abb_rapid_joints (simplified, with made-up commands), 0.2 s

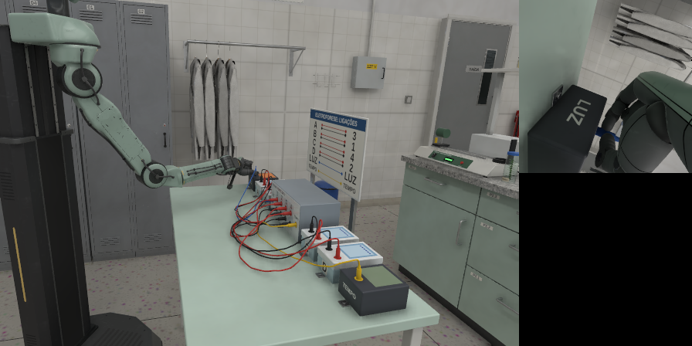R joints -50 27 68 54 -32 -133, 535 658 81, 75 58 -32, -61 80 4, 0, tips 19 44 129, 25 66 132, 8 55 75, -13 52 68. Torso joints 604. Base. Camera 874 -1022 528, -18 95 -25, 98 20 3
MoveAbsJ [-49.8,27.3,67.9,54.4,-32.1,-133.3], v10, fine, tool0;
g_MoveTo 0.0;
Set_thumb [19.3,43.8,128.5];
Set_index [25.2,66.4,132.2];
Set_middle [8.3,54.6,75.4];
Set_ring [-13.4,52.0,67.6];
Set_torso [603.7];
Set_base [0.0,0.0,0.0];

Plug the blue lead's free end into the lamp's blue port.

MoveAbsJ [-49.7,27.3,67.9,54.2,-32.3,-133.2], v10, fine, tool0;
Set_thumb [19.3,42.8,128.5];
Set_index [26.1,66.4,132.2];
Set_middle [8.3,54.6,74.9];
Set_ring [-13.4,52.0,67.7];
